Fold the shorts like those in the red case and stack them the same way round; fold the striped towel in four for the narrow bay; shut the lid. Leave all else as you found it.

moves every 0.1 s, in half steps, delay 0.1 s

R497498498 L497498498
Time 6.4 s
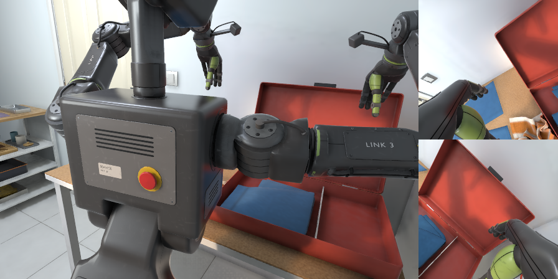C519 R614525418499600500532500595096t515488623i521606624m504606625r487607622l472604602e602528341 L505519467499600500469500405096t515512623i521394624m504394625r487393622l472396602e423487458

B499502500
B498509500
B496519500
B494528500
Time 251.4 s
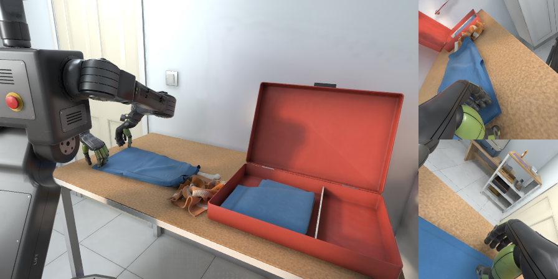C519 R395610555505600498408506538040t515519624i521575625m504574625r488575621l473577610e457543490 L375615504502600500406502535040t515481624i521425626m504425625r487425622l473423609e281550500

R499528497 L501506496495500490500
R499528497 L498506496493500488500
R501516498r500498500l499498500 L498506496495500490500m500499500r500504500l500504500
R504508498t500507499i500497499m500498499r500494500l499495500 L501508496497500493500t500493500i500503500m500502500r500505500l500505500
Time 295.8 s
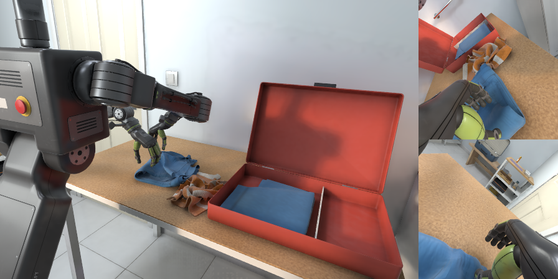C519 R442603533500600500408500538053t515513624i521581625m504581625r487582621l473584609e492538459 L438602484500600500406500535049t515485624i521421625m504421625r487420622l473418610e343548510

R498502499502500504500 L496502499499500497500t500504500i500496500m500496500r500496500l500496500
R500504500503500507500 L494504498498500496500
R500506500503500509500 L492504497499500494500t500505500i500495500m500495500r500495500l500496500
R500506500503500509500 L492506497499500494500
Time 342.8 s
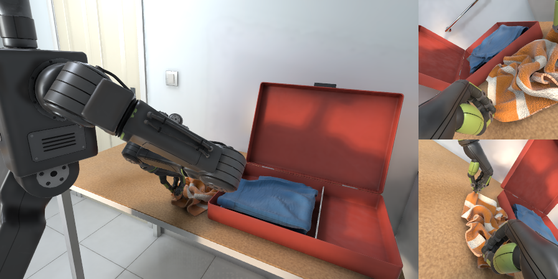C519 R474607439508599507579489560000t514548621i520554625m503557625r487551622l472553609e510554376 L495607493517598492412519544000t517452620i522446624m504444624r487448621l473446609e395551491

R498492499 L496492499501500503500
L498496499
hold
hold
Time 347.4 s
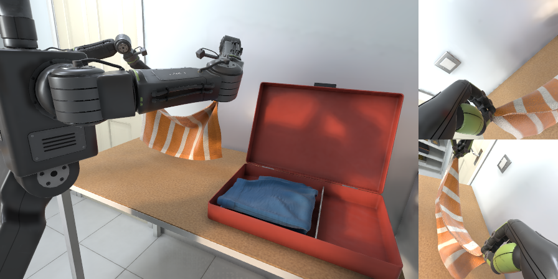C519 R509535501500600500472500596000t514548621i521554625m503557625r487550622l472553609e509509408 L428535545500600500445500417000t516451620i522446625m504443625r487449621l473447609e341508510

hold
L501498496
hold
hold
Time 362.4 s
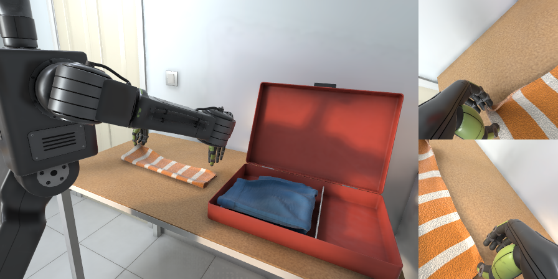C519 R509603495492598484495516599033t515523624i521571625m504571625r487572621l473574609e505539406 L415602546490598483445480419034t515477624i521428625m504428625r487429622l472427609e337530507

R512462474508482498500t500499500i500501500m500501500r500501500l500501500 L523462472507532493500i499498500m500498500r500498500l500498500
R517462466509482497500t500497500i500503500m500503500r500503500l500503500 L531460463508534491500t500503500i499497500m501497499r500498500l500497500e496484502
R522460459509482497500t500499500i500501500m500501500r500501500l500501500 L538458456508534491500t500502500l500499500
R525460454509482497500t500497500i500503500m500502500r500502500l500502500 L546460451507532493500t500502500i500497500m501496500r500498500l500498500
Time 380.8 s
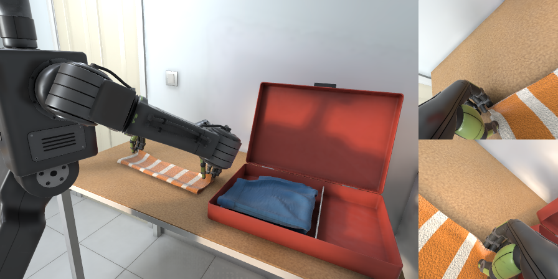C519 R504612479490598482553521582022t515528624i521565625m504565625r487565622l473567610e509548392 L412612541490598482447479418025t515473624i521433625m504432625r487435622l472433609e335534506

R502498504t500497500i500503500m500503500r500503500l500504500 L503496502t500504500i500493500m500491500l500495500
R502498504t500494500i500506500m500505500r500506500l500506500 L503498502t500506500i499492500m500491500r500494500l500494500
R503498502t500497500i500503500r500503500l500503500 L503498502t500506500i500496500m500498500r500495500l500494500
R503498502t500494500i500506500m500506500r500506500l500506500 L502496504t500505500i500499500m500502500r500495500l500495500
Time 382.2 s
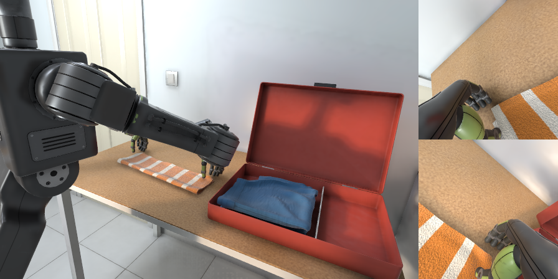C519 R505612481490598482553521582048t515516624i521578625m504579625r487579622l473581610e508548395 L414612544490598482447479418047t515484624i521422626m504422625r487421622l472419610e337535506

R501454498 L499452497
R499438497e514468500 L499436497
R500428493504494498500 L500428493502506497500
R499430487509488497500 L502430487507516493500
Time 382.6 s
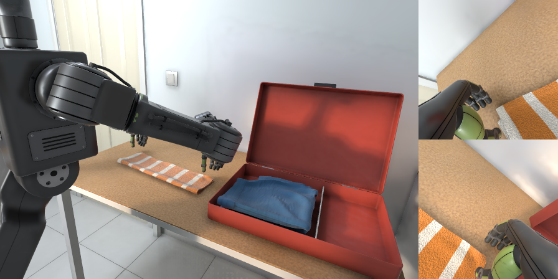C519 R506603482490598482553521582048t515516624i521578625m504579625r487579622l473581610e510544394 L414603544490598482447479418047t515484624i521422626m504422625r487421622l472419610e335531507

R500434478512484496500 L502434475510520492500
R499438473514482497500 L502436468510520492500e468472494
R498450475511486498500 L502448468507516493500
R499462480507490497500 L502462475506512494500
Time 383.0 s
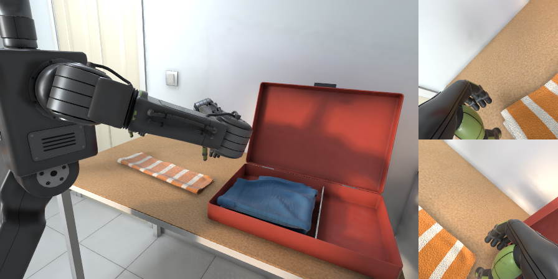C519 R505590479494599488545513588048t515516624i521578625m504579625r487579622l473581610e515538387 L414590541493599488437487423047t515484624i521422626m504422625r487421622l472419610e328526505

R500478488503494499500 L502478487504508498500
hold
L499498497
L499498497
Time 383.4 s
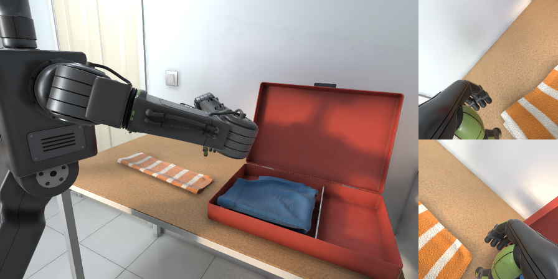C519 R505584476496600492540509591048t515516624i521578625m504579625r487579622l473581610e516537383 L415584537495600493431492428047t515484624i521422626m504422625r487421622l472419610e325524505

hold
hold
L496506488497498501500
L491518480495494504500
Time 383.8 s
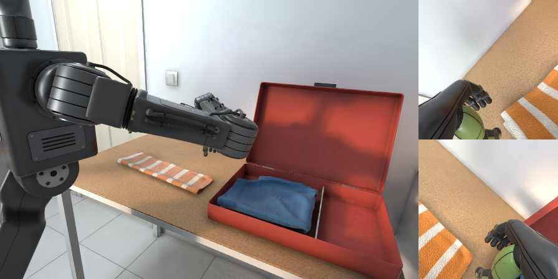C519 R505584476496600492540509591048t515516624i521578625m504579625r487579622l473581610e516537383 L414584537496600492431491428047t515484624i521422626m504422625r487421622l472419610e325524505

L485532469491492506500
L482540462489490510500
L480544458486488510500
L481544459486488510500
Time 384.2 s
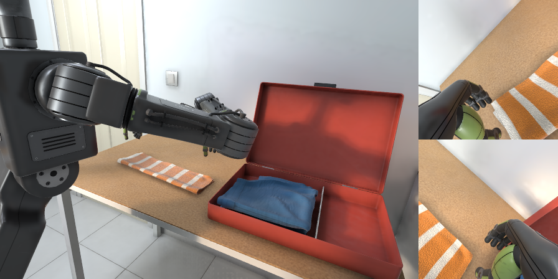C519 R505584476496600492540509591048t515516624i521578625m504579625r487579622l473581610e516537383 L411592530491598485437482424047t515484624i521422626m504422625r487421622l472419610e325526504

L482544465485486512500
L487542472485486512500
L492546483488490511500
L497548493491494506500
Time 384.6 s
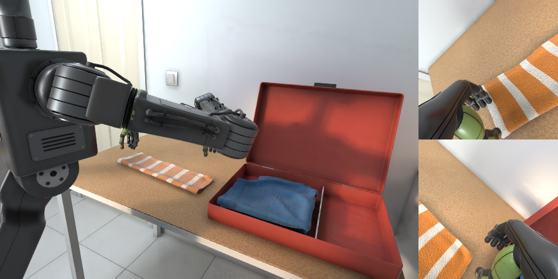C519 R505584476496600492540509591048t515516624i521578625m504579625r487579622l473581610e516537383 L407602523485595473447469421047t515484624i521422626m504422625r487421622l472419610e327529504

L498542496496496502500
L499532497
L499522497
L498512499
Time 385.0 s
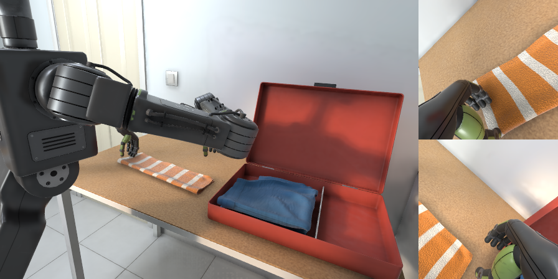C519 R505584476496600492540509591048t515516624i521578625m504579625r487579622l473581610e516537383 L407611522484594470449466421047t515484624i521422626m504422625r487421622l472419610e330533505

L501506498
L501506498
hold
Li500498500
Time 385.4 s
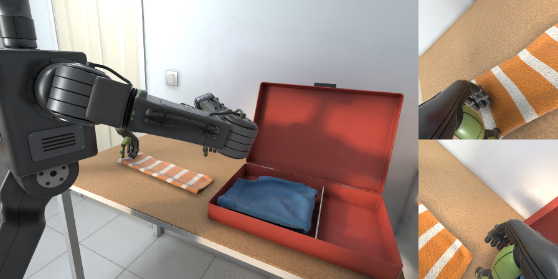C519 R505584476496600492540509591048t515516624i521578625m504579625r487579622l473581610e516537383 L407612522484594470449466421046t515484624i521423626m504423625r487421622l472419610e330534504

Lm500498501
hold
L498500496m500497501
L496500495i501497500
L494500491m500497501
L492500487
L490502486
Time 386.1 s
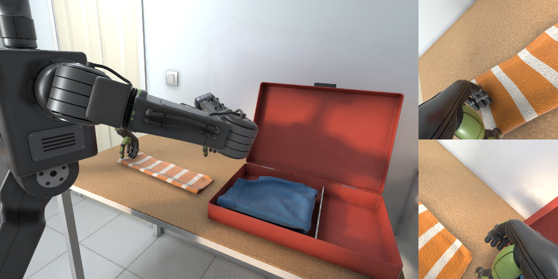C519 R505584476496600492540509591048t515516624i521578625m504579625r487579622l473581610e516537383 L407612522484594471449467421048t515485624i521421625m504421625r487421622l472419610e330534504

L488502485e496494499
L488502482i500501500
L488502482m500501500
L488504485
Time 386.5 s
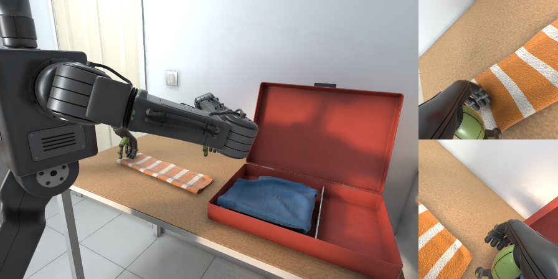C519 R505584476496600492540509591048t515516624i521578625m504579625r487579622l473581610e516537383 L406612520484594471449467421050t515485624i522420625m504419626r487421622l472419610e328533504

L490502486i499502500m500502500
L490502489m500502500
L493498493i499503500m500502500
L494492494m500502500
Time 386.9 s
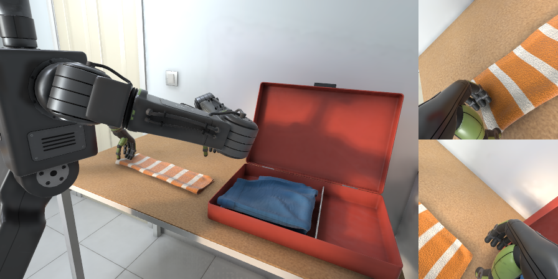C519 R505584476496600492540509591048t515516624i521578625m504579625r487579622l473581610e516537383 L404612518484594471449467421049t515485624i521420625m504420625r487421622l472419610e326532503

L496482495
L499470497
L501458498
L500448500500502500500i501499500m500499500
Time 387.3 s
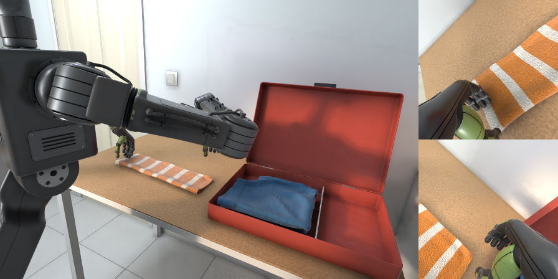C519 R505584476496600492540509591048t515516624i521578625m504579625r487579622l473581610e516537383 L404609517484594470449466421047t515485624i520422625m504422625r487421622l472419610e325531503

L509438508506508494500
L518432519512514489500
L526428529514520485500
L532430535515524484500
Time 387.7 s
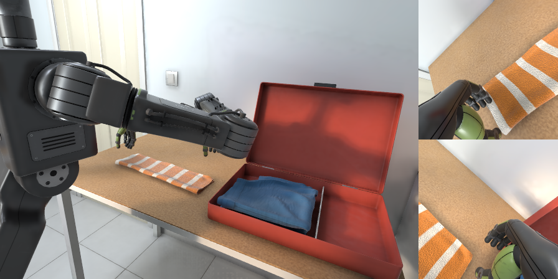C519 R505584476496600492540509591048t515516624i521578625m504579625r487579622l473581610e516537383 L406596520486596475443472423048t515485624i521422625m504421625r487421622l472419610e323527503

L530446531513524487500
L525466524511518490500
L514484512507510493500
L503494502504504498500
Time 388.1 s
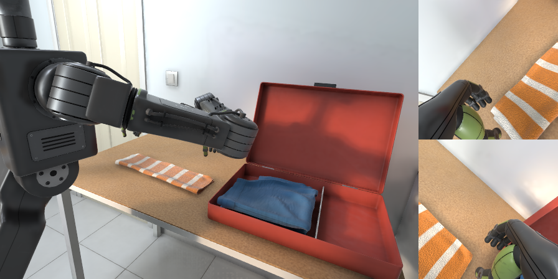C519 R505584476496600492540509591048t515516624i521578625m504579625r487579622l473581610e516537383 L411586527492599485430484430048t515485624i521421625m504421625r487421622l472419610e323525503

hold
hold
hold
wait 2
L502498497
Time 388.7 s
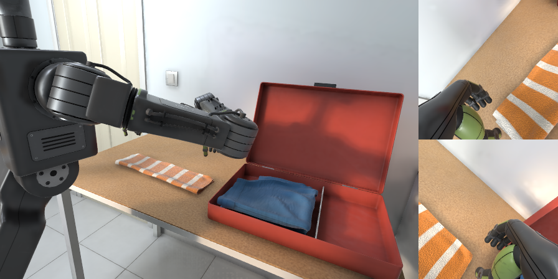C519 R505584476496600492540509591048t515516624i521578625m504579625r487579622l473581610e516537383 L412585528493599488428487432048t515485624i521421625m504421625r487421622l472419610e323525503

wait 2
L499498497
hold
R504496493501496498500 L507498493500504500500e507494504
R516492487503488499500 L520498484500510500500
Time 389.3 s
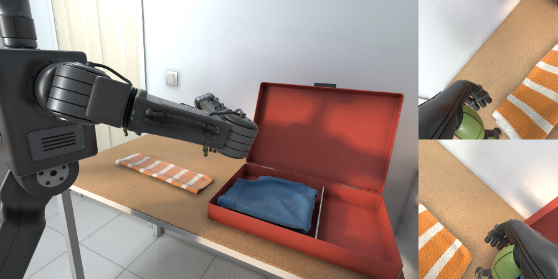C519 R505584476496600492540509591048t515516624i521578625m504579625r487579622l473581610e516537383 L413585528493599488428487432048t515485624i521421625m504421625r487421622l472419610e323525503

R531488478504480501500 L537498472503516499500
R544486469506472499500 L553498458504522498500
R549484465506466499500 L565498452504528498500
R550484463506464499500 L569500449503530499500
